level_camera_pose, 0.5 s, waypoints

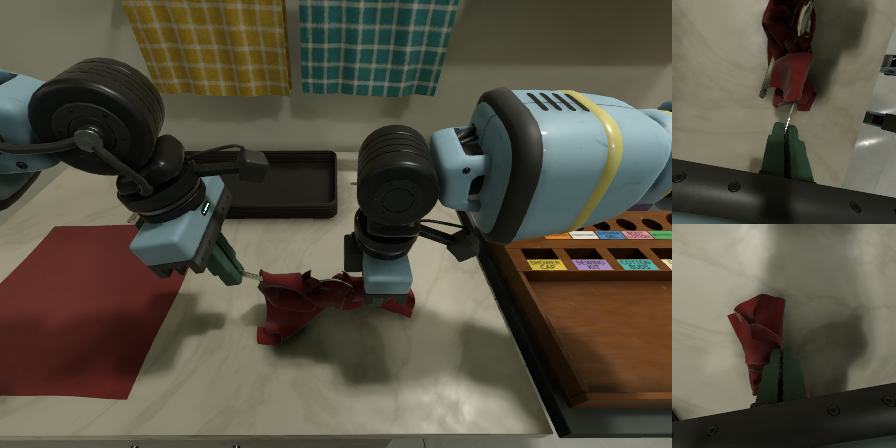R 55 363 219, 0 100 0, 0 0 -100, 2. L -132 301 214, 21 98 0, 1 0 -100, 3. Base. Head 0 45. Camera 1207, 0 71 71, 100 0 0
R514591305500600500500500400002 L467575304521598500501500400003 B500500500 E500500

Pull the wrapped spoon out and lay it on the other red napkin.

R516590305500600500500500400002 L467575304521598500501500400004
